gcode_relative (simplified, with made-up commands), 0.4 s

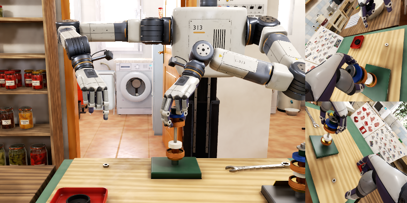R 436 -372 196, 0 0 -100, 79 61 0, 61, tips 15 -5 124, 15 99 125, 6 43 74, -10 40 66, -22 39 60. L 440 -134 176, 0 0 -100, -76 66 0, 51, tips 15 -13 124, 23 -79 126, 6 -79 126, -10 -43 56, -22 -42 51. Base. Camera 1378 -158 423, -98 -5 -20, -5 100 0

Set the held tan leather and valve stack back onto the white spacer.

T1 G91 G1 X-2.9 Y3.3 Z-41.5 A-0.4 B0.1 C-9.3 S31.9
T1 M100 (thumb) 1.0 11.9 -16.3
T1 M100 (index) 0.5 -14.8 -14.6
T2 G91 G1 X0.1 Y0.4 Z-12.2 A0.0 B0.0 C0.0 S36.5
